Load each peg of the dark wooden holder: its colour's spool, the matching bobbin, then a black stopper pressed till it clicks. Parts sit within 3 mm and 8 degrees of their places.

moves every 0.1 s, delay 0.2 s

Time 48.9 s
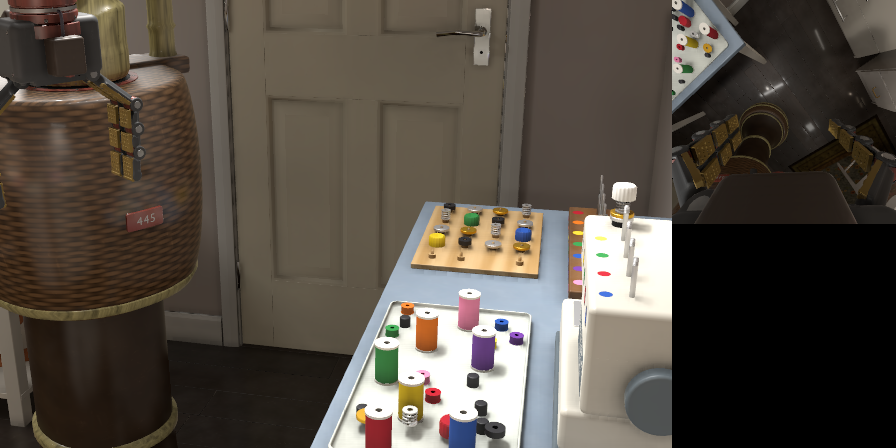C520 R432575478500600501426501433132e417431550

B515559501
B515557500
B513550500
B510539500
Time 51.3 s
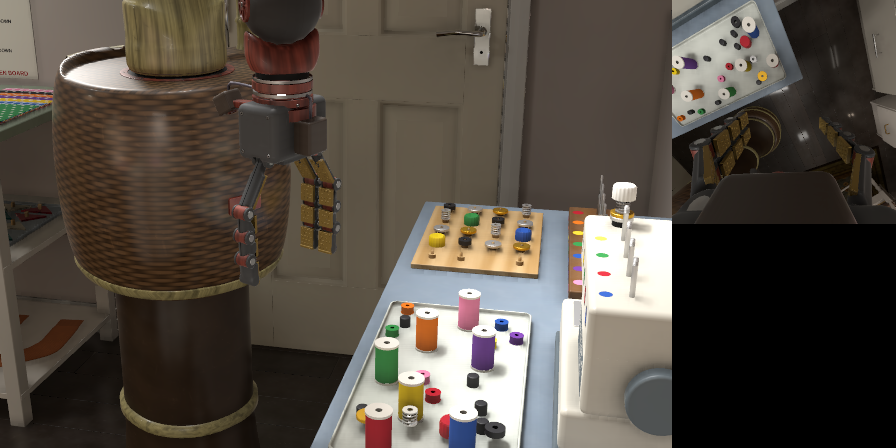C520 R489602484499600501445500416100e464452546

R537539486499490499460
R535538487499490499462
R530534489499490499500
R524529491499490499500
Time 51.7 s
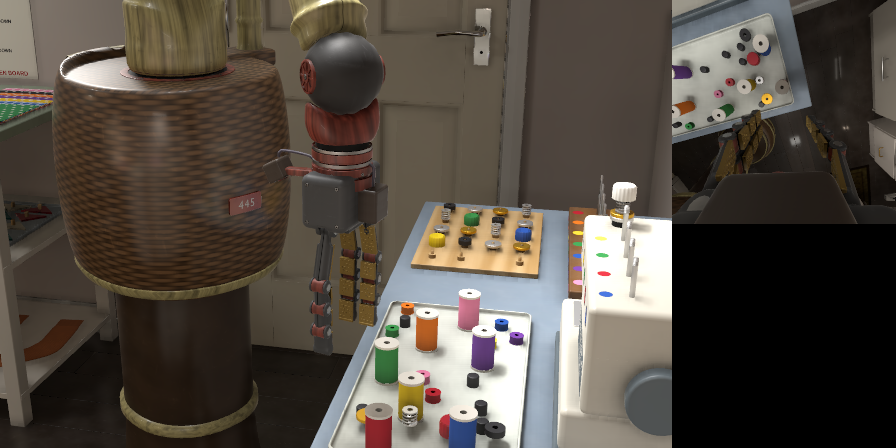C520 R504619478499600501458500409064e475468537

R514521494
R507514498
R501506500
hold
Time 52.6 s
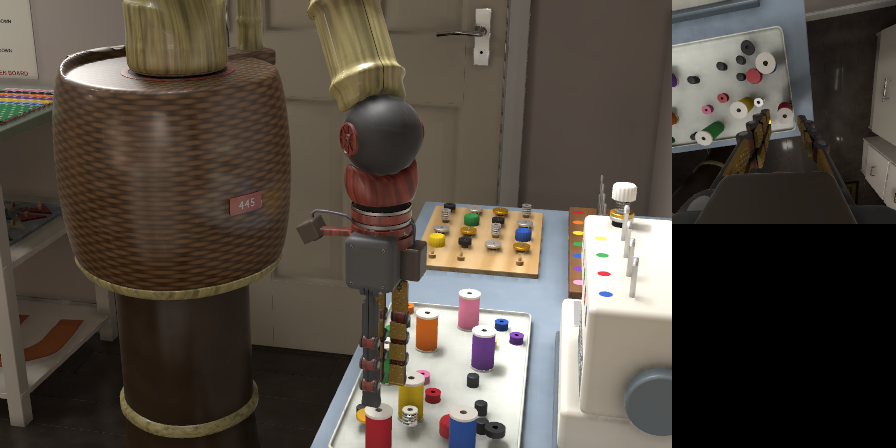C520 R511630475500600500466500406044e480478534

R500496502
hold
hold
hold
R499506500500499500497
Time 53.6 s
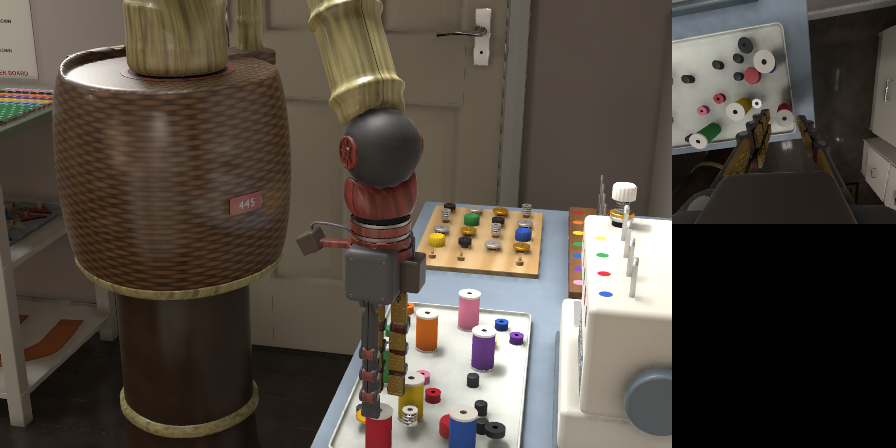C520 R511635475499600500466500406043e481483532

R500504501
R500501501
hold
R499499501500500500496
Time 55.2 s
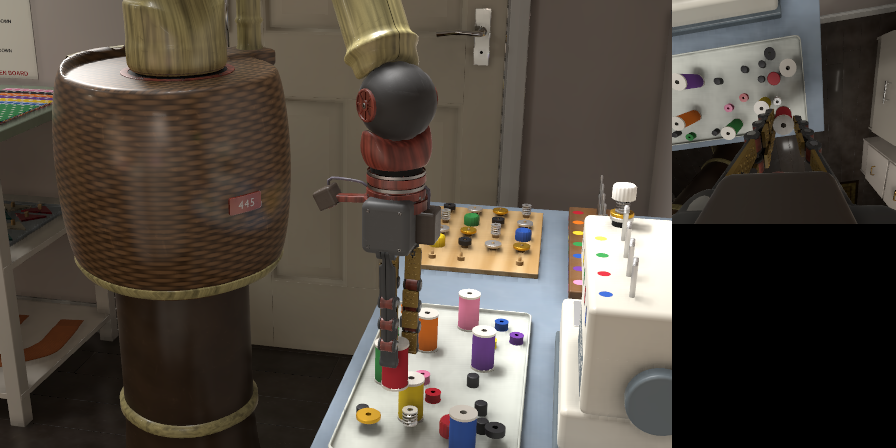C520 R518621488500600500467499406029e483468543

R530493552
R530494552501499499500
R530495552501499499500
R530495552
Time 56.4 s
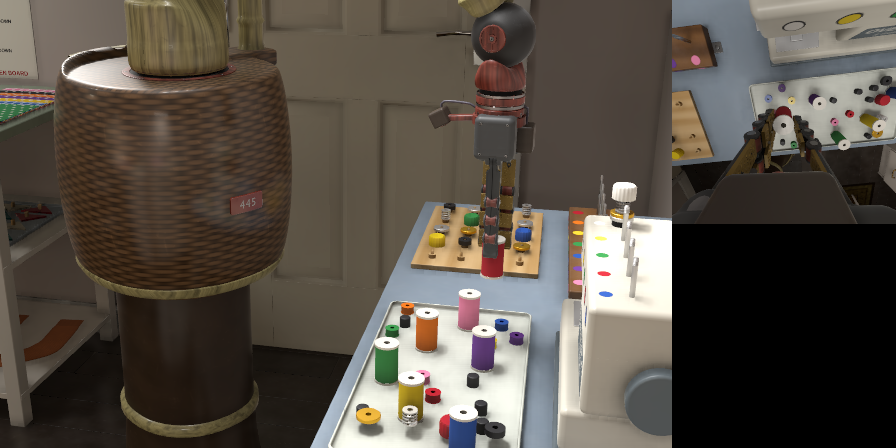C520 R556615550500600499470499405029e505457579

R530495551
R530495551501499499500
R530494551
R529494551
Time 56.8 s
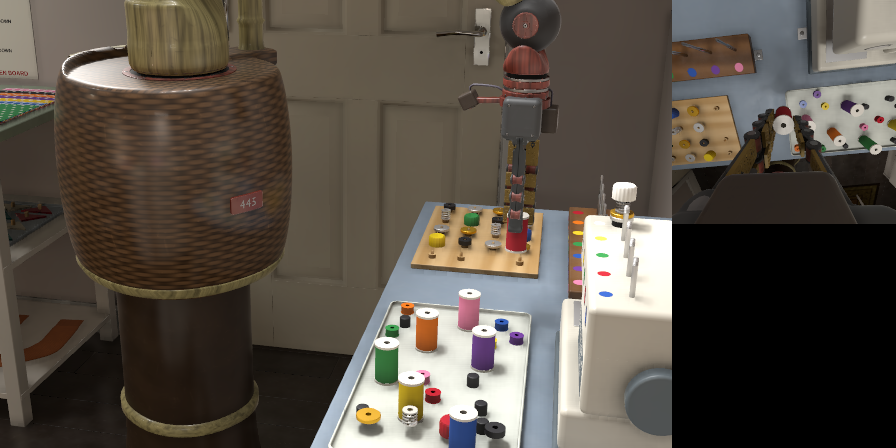C520 R568613571499600499471499404029e512458591

R529494551501499499500
R530495551
R530494551
R529495551
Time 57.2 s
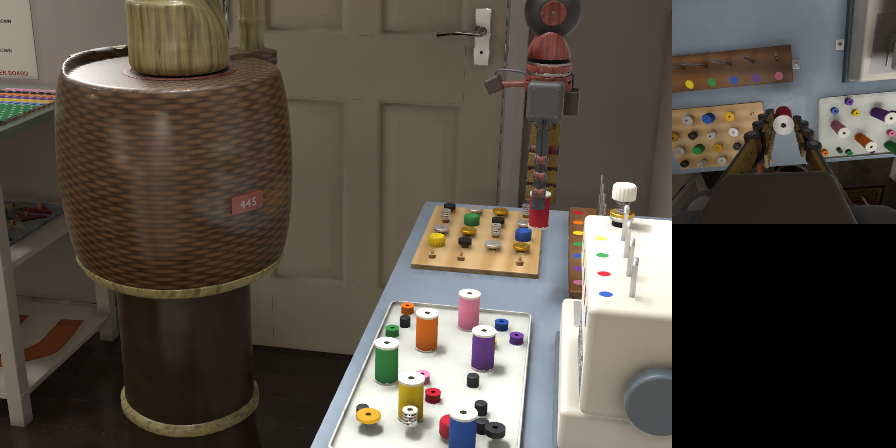C520 R581612592499600499472499404029e517459603

R529495551501499499500
R529494551
R529494551
R529494551501499500500
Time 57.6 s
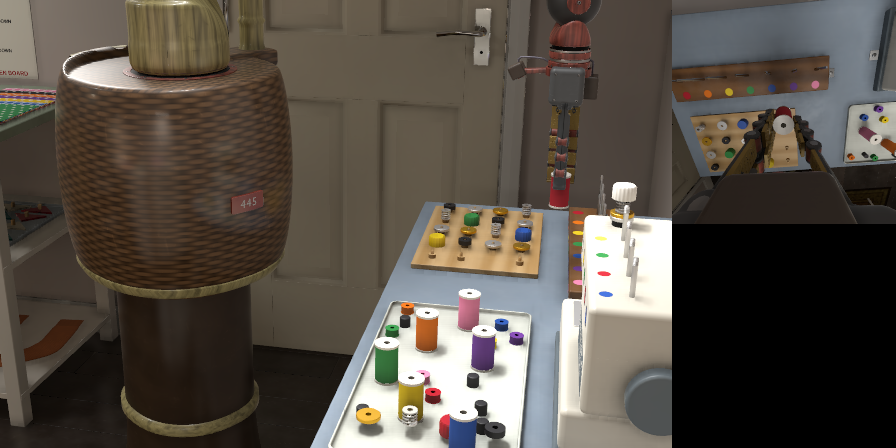C520 R594610613500600499473499404029e522463615

R528495551
R529494551
R529494551500499499500
R529494551
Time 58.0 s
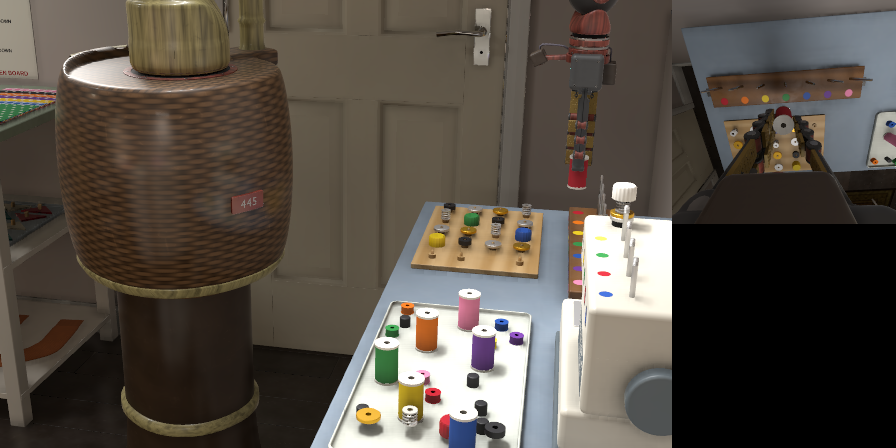C520 R606609634499600500474499403029e528469626

R528495550501499499500
R527496549501499499500
R525497544
R520499537
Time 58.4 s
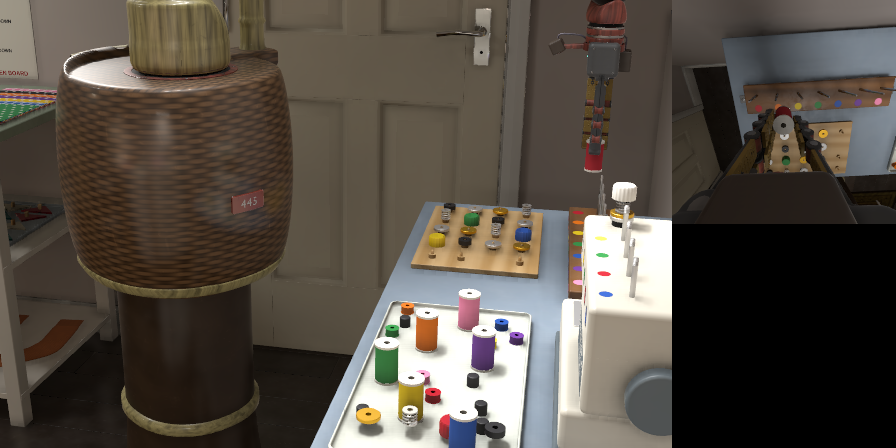C520 R618608654499600499475499403029e533479637

R513503525
R507506514
R502505505
hold
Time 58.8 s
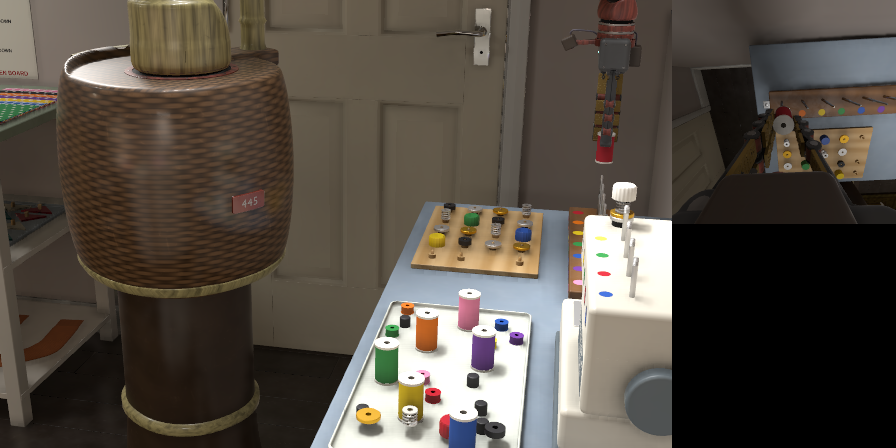C520 R625609666499600499476499403029e536488643

hold
hold
hold
R498498500
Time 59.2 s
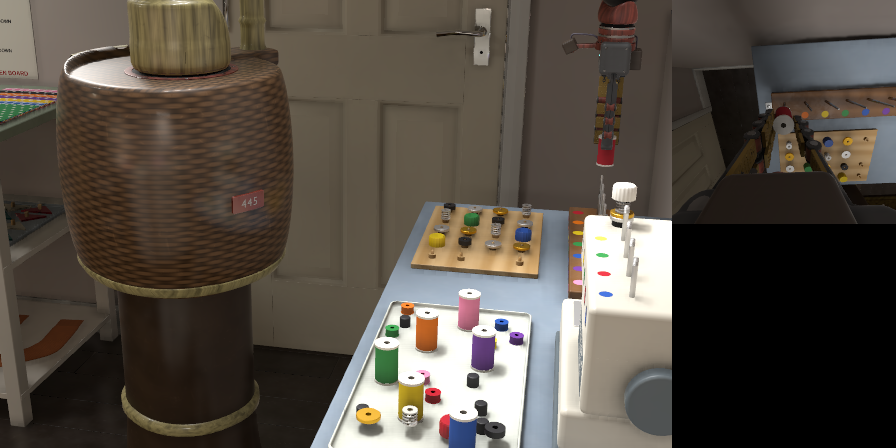C520 R626610666500600500476500403029e536488643

R497498499
R496497499
hold
hold
hold
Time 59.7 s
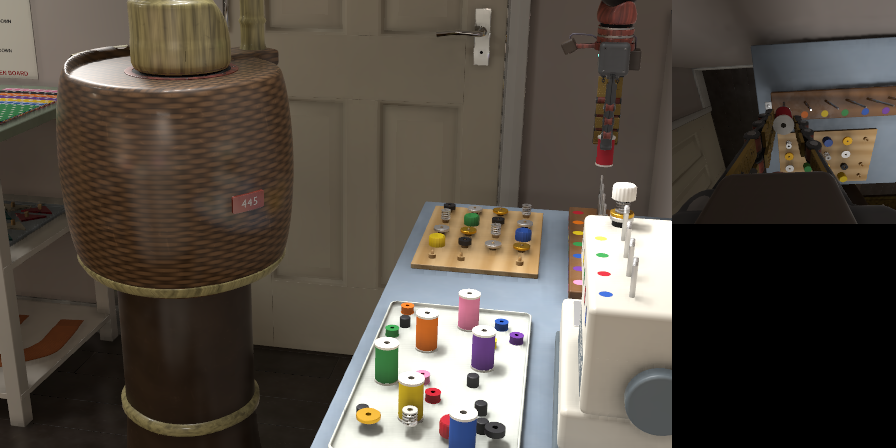C520 R625610666500600500476500403029e536487643

hold
R497504500500499500500
R496509500
R496510500
hold
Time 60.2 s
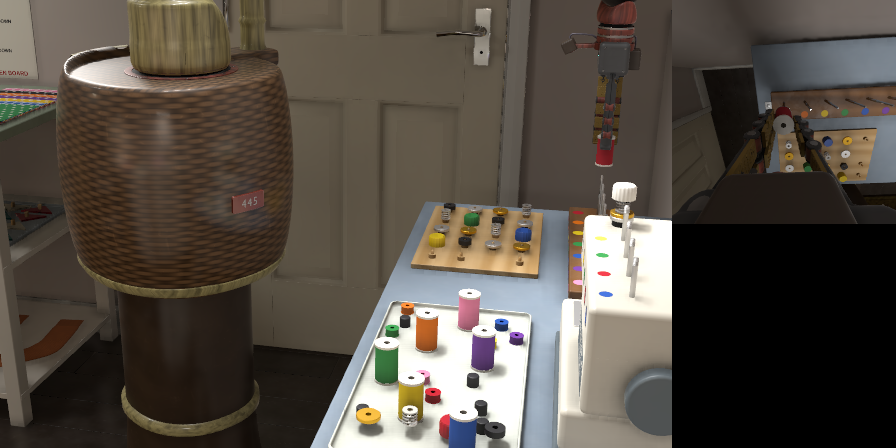C520 R625611666500600500476500403029e536489643

R498499500
hold
hold
hold
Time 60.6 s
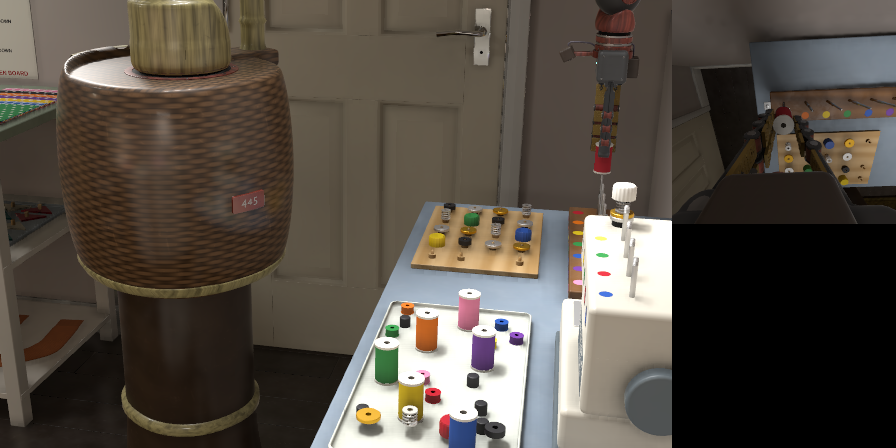C520 R624614666500600500477500403029e536490643

R499499500
R499501500
R499503500
R498506500
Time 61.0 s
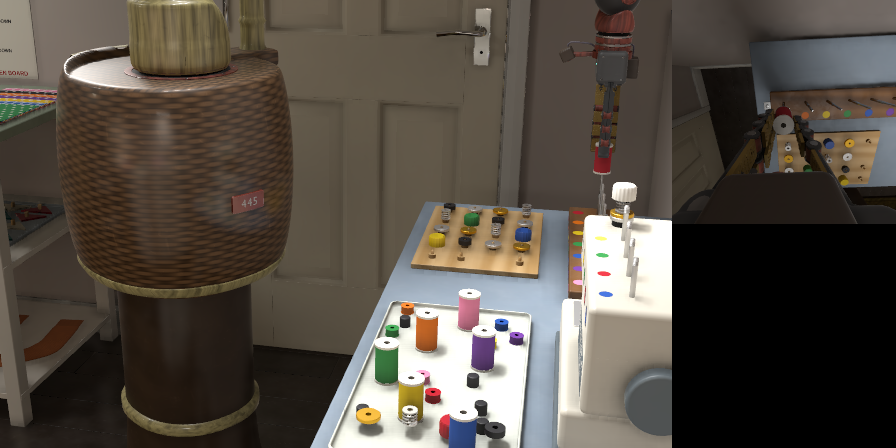C520 R625614666500600500477500403029e536490643

R498513500
R498519500
R498524500
R498524500
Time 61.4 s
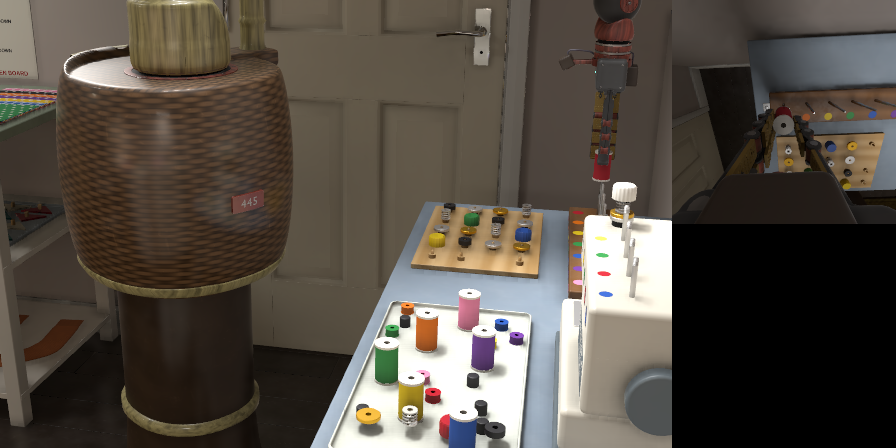C520 R625620666499600500477500403029e538494644

R498523500
R498519500
R498515500
R498512499
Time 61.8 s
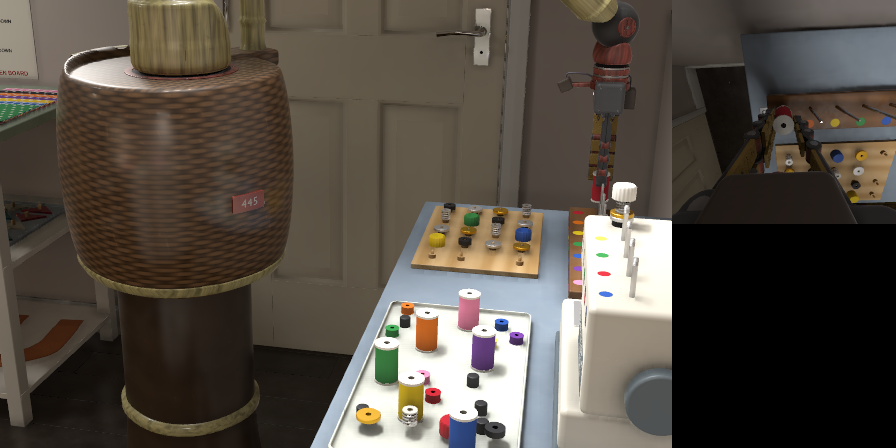C520 R625630666499600500477500403029e539502644

R498508500
R498505500500500500512
R498502500
hold
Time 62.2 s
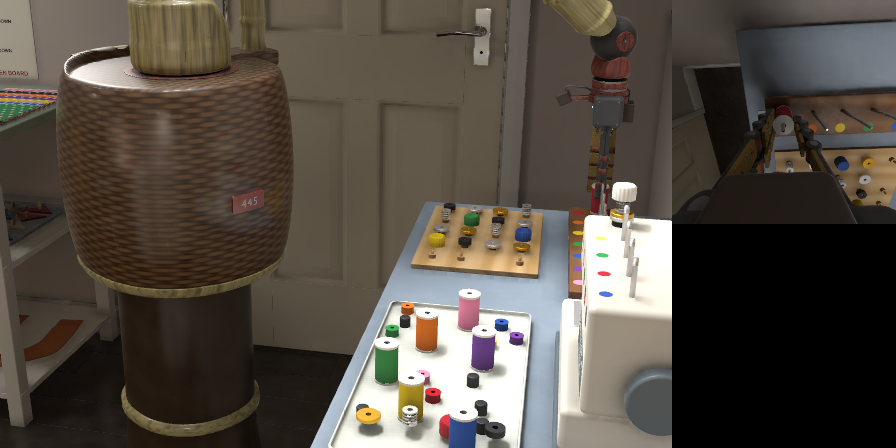C520 R625635666500600500477500403029e540505644

hold
hold
hold
hold
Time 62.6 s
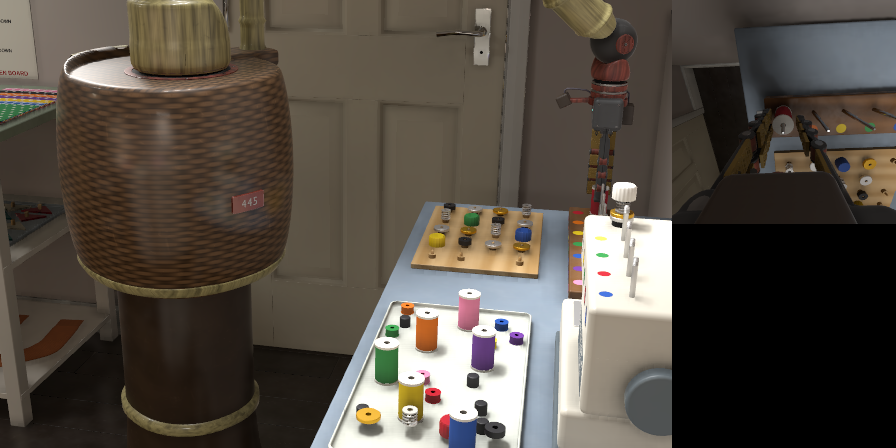C520 R625635666499600500477500403041e540506644

hold
R498485500
R498472499
R495456495500500500503
R488453487
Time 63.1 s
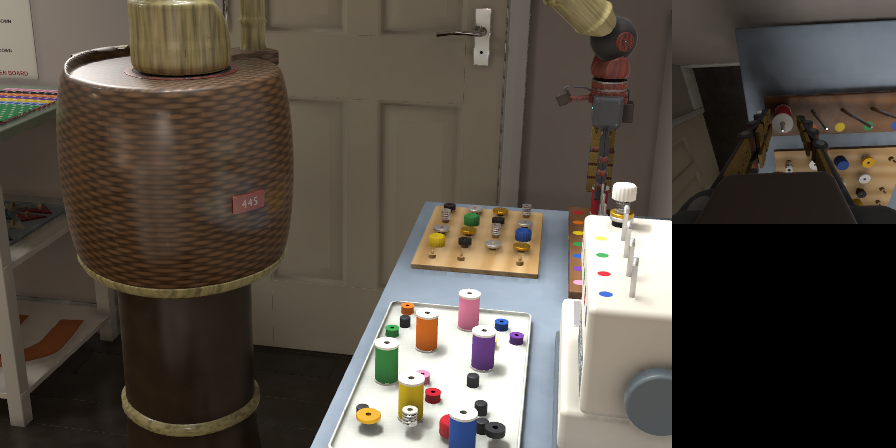C520 R625630666500600500477500403041e539502644

R479462473
R470479460
R464495452
R464500452
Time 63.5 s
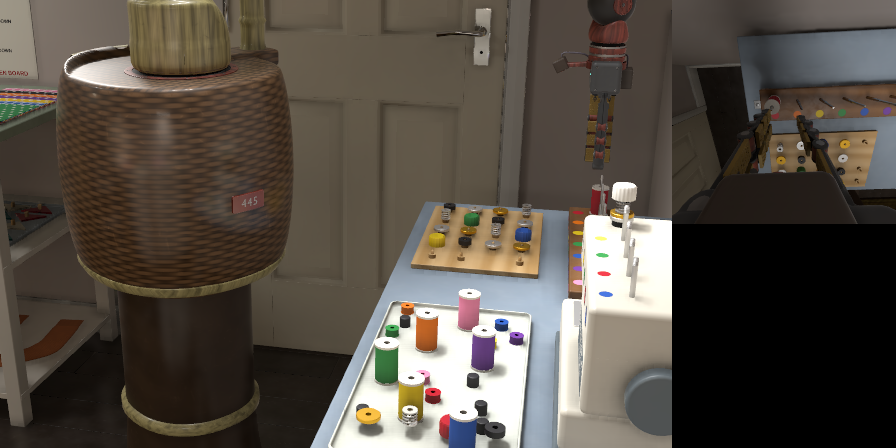C520 R617617656500600500477500403043e534484638

R463503452
R464503453
R464503452
R464502452
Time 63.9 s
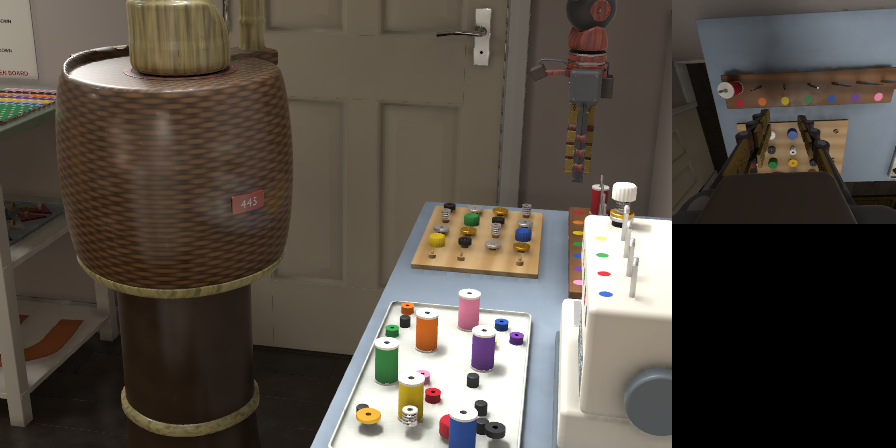C520 R603618636500600500477500403044e529474628

R463502452499500500500
R464503453
R464503453
R464503452
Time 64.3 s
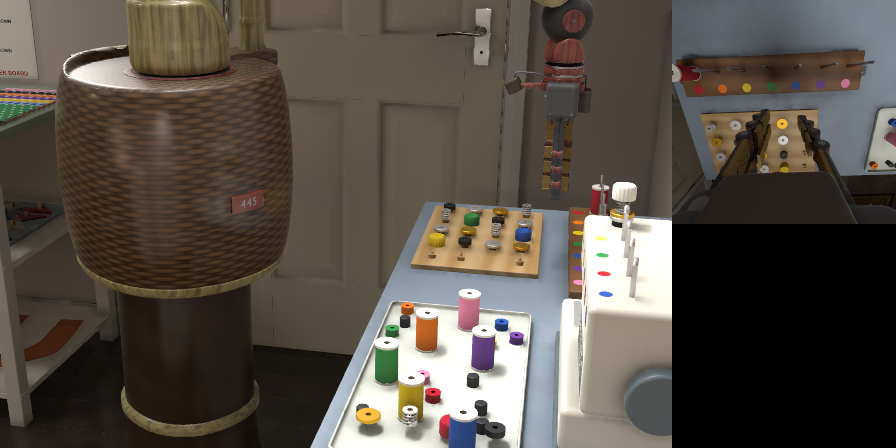C520 R588620617500600500477500403044e524467617

R464503452
R464503452
R464503452
R464503452
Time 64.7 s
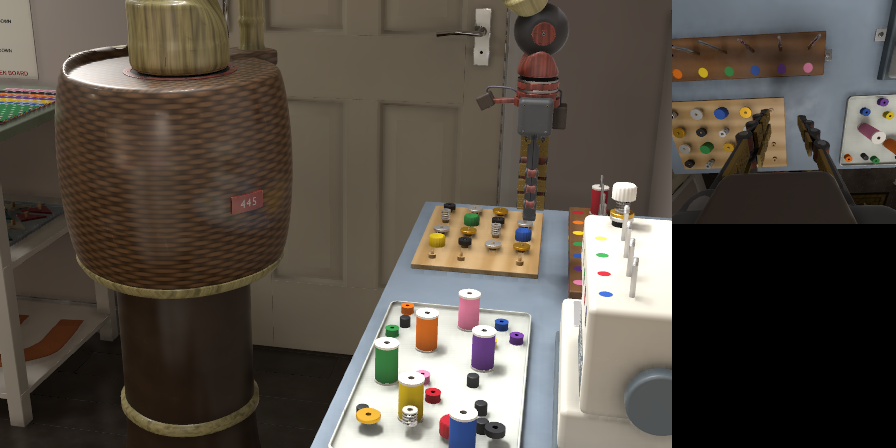C520 R574622598500600500477500403044e519463605

R463503453
R464503452
R463504452
R464503452
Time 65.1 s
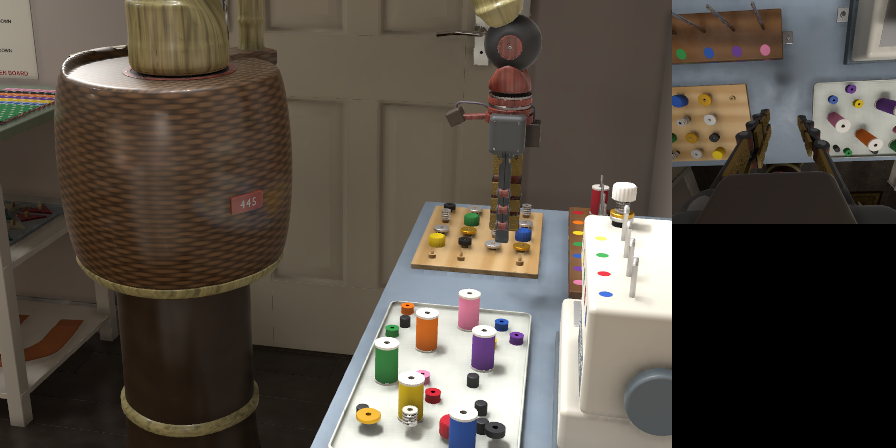C520 R560624578500600501477500403044e513462593

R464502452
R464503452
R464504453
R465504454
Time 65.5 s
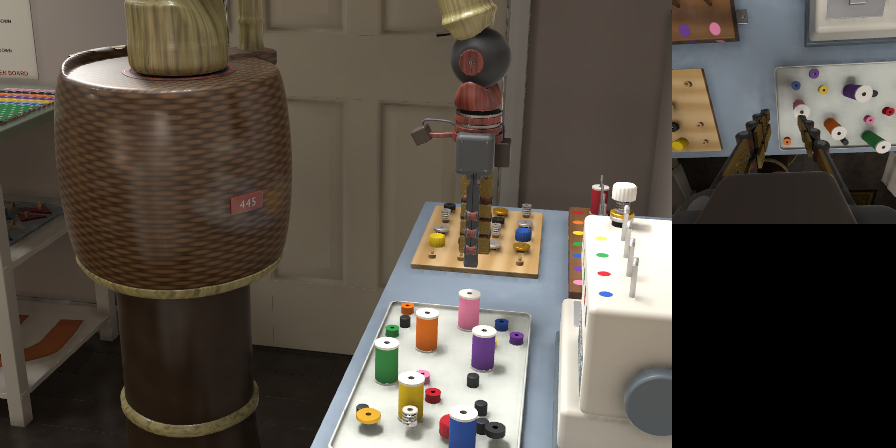C520 R545626559500600501477501403044e506461579

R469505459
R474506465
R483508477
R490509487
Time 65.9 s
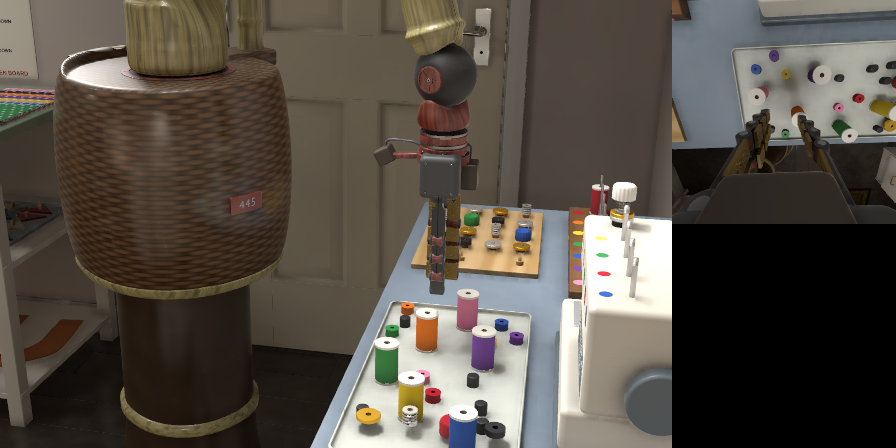C520 R533628542500600501477501403044e499463568

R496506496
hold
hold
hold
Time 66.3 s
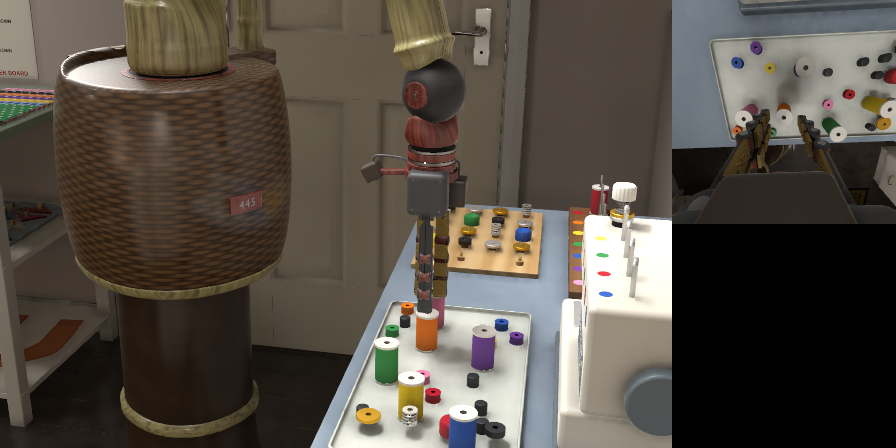C520 R531631539500600500477500403044e499466565

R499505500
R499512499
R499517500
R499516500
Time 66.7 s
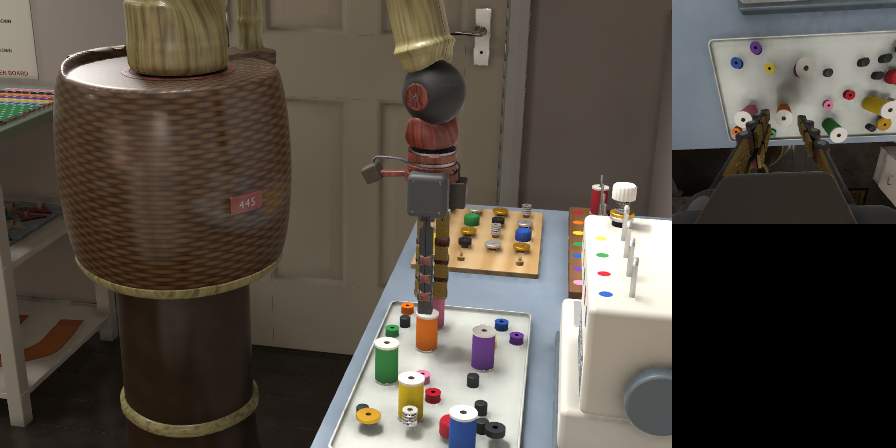C520 R530634539499600500477500403044e500468564

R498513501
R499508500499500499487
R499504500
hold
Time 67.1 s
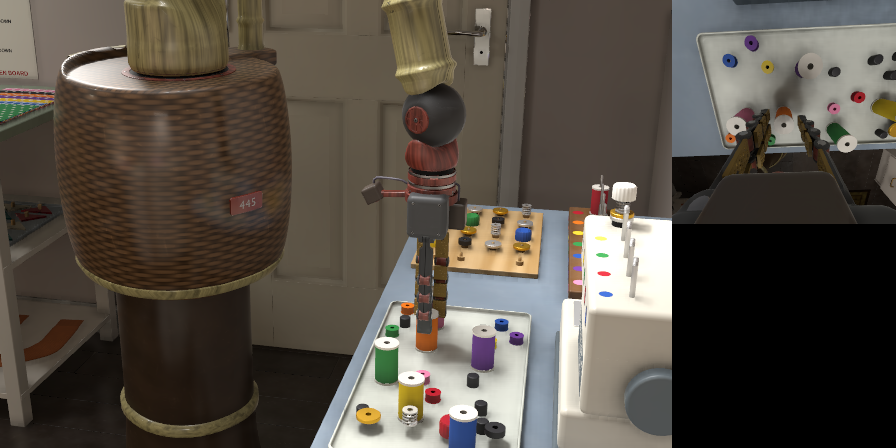C520 R531640538500600500477500403044e502473562

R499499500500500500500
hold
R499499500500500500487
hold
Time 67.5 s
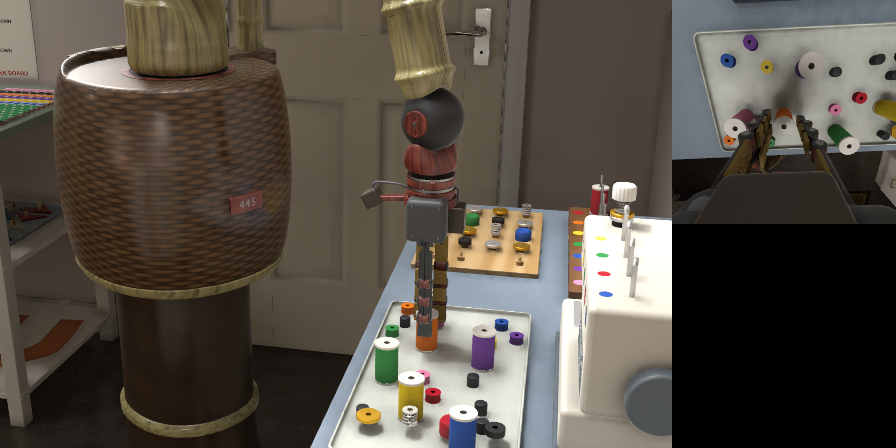C520 R531641539500600500477499403033e502473562

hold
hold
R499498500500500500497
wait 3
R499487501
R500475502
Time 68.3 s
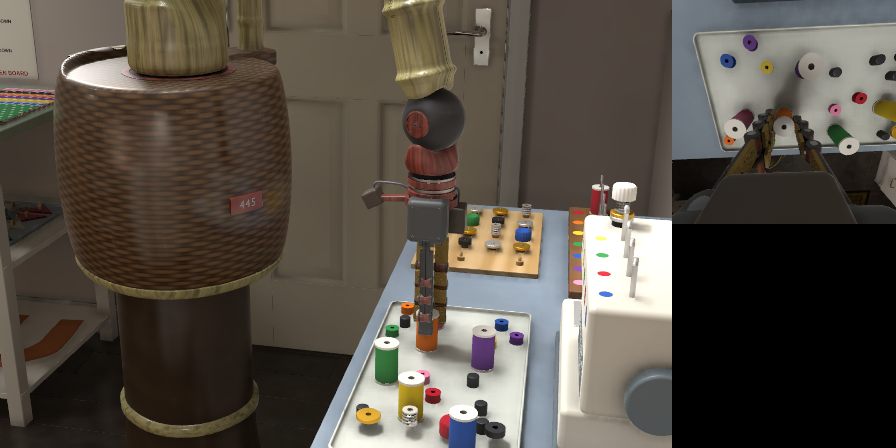C520 R531641539499600500477499403029e502473562

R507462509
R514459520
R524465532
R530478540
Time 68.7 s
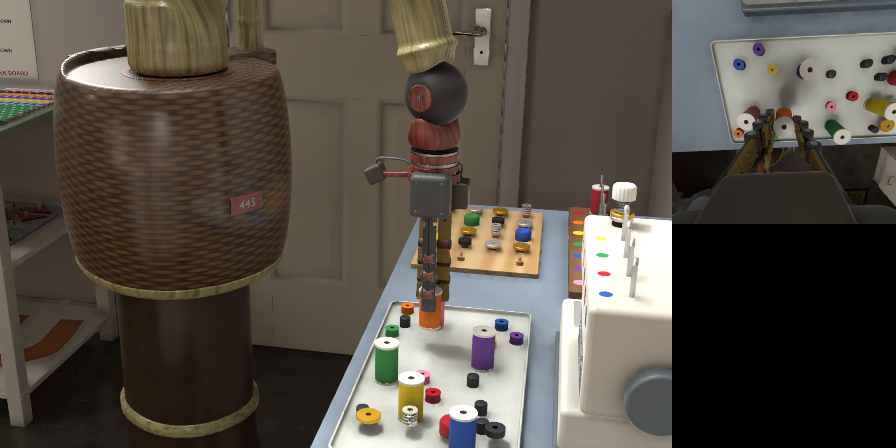C520 R534628542500600499477499403029e500463569

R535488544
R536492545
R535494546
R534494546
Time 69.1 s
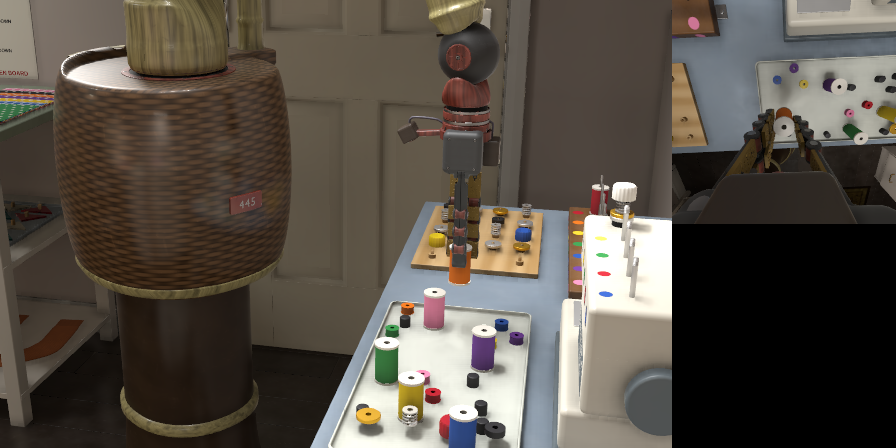C520 R547622559499600499477498403029e505459582

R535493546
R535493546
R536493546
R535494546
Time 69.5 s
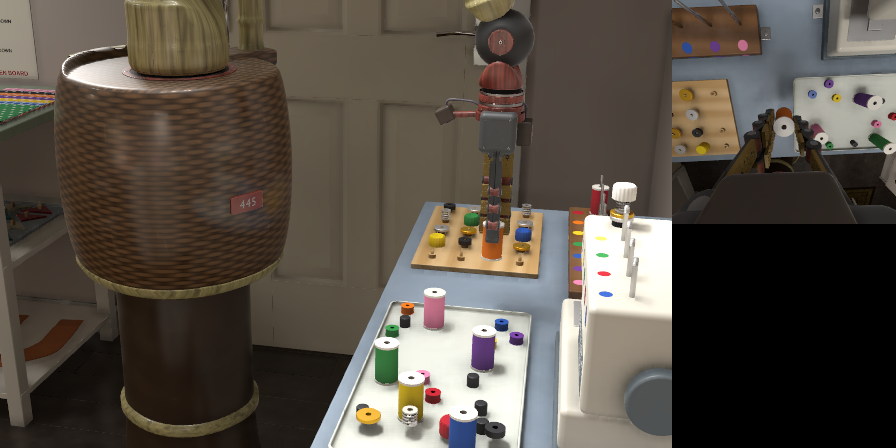C520 R562619577499600498477498403029e512459594

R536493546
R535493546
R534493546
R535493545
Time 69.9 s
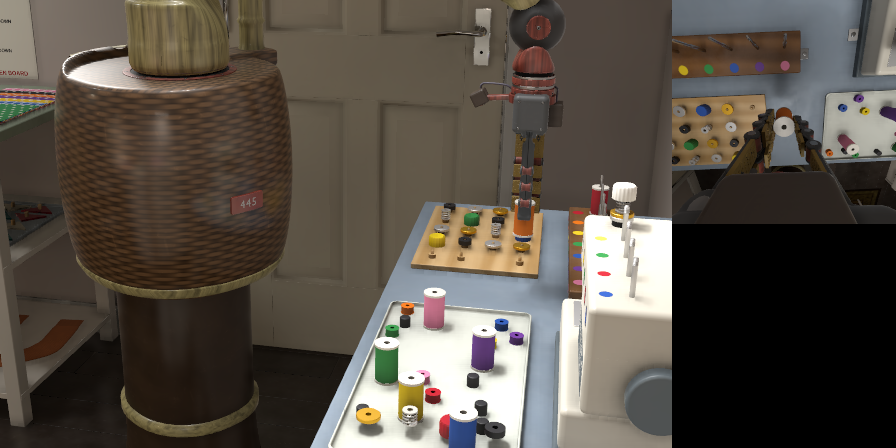C520 R577618596499600498477498403029e518462606

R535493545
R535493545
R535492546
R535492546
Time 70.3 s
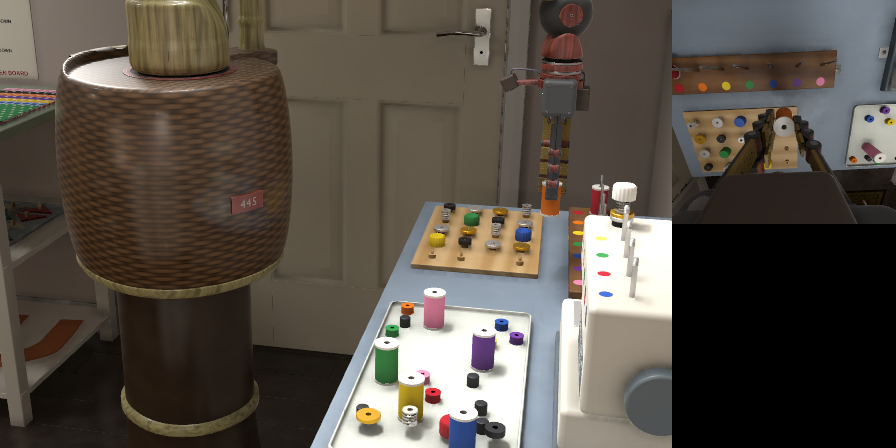C520 R592615614499600498477498403029e523466616

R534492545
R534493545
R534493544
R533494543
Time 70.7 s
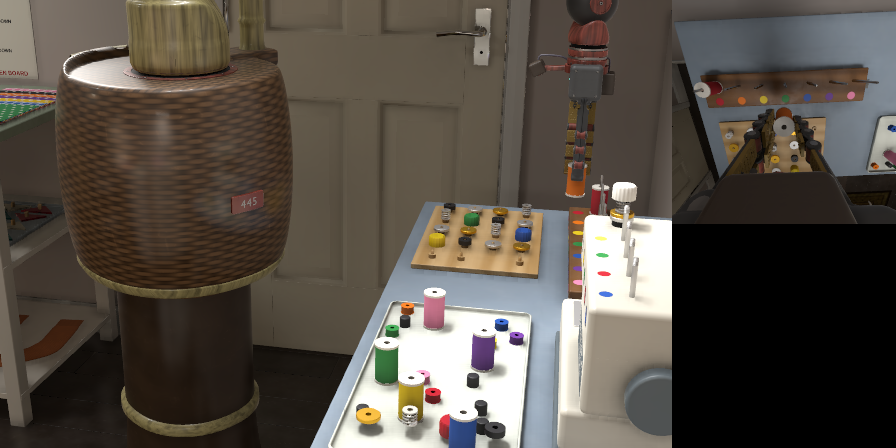C520 R606613633499600498476498403029e529473626

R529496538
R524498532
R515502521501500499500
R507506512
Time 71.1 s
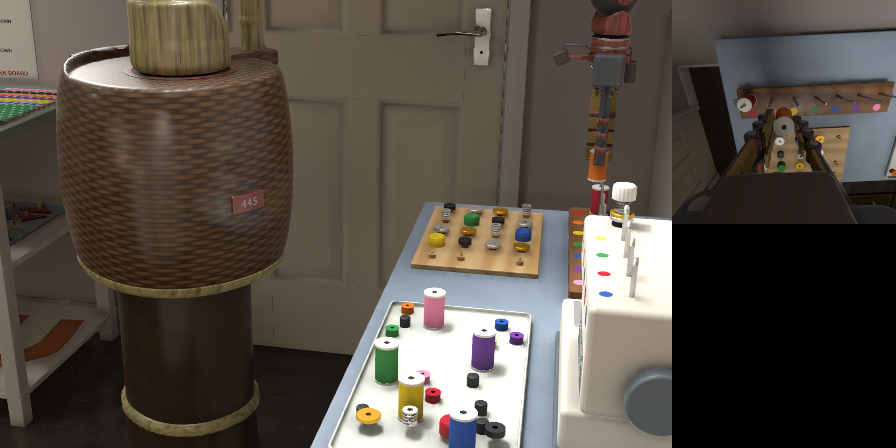C520 R619612649499600498476498403029e534482635

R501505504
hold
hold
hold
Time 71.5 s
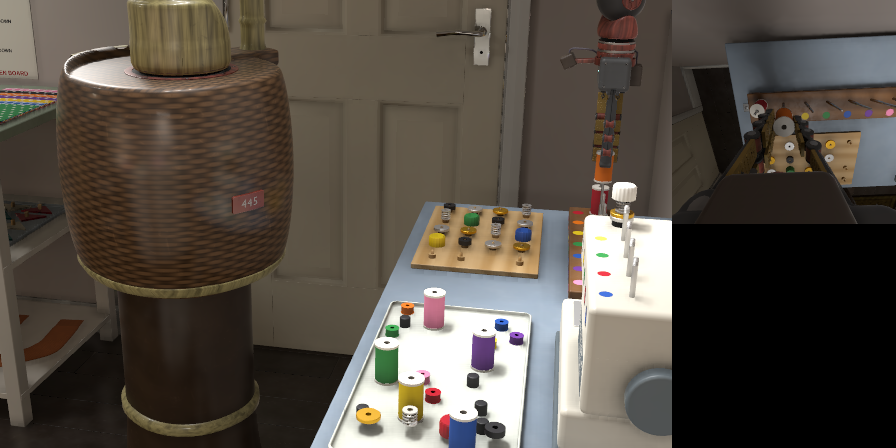C520 R622614652499600499477499403029e536486636

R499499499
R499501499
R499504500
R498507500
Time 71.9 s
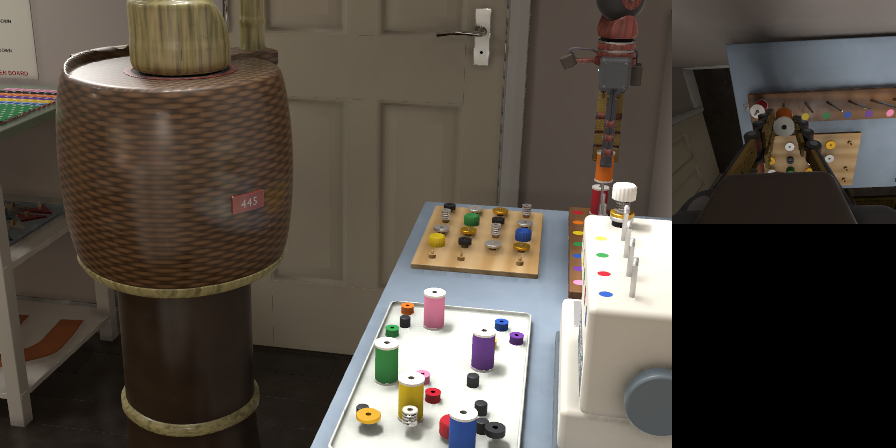C520 R622615652499600499477499403029e536486636

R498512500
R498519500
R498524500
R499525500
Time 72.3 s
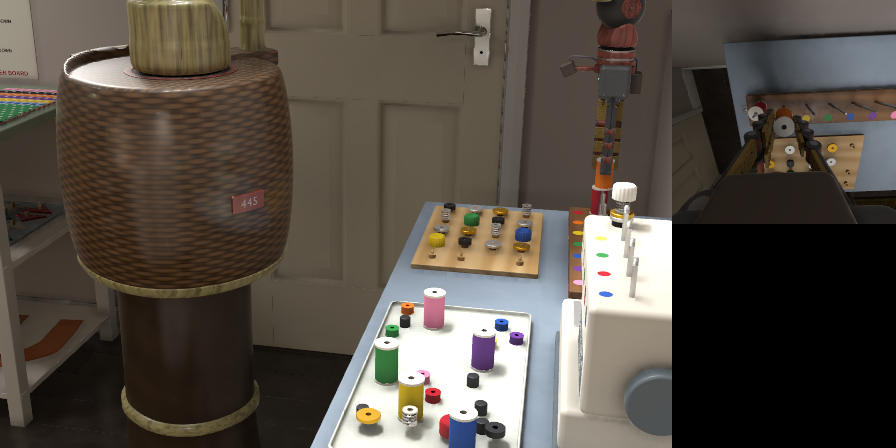C520 R622621652499600499477499403029e537490636

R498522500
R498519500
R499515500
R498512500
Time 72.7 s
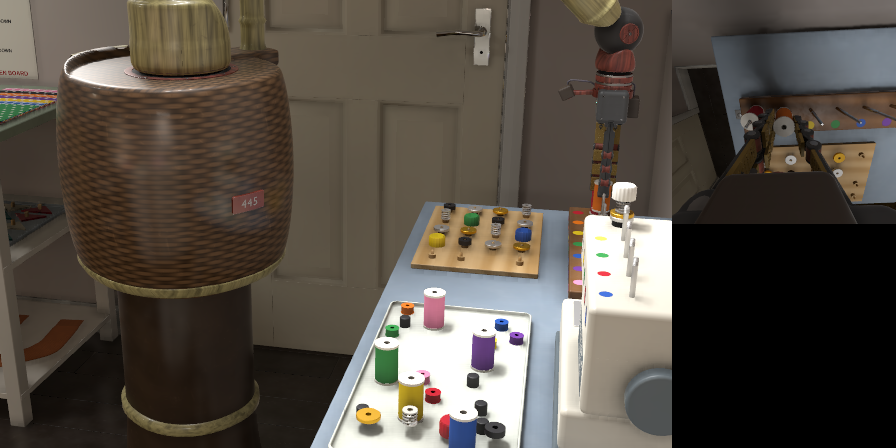C520 R622631652499600499476499403029e539497637

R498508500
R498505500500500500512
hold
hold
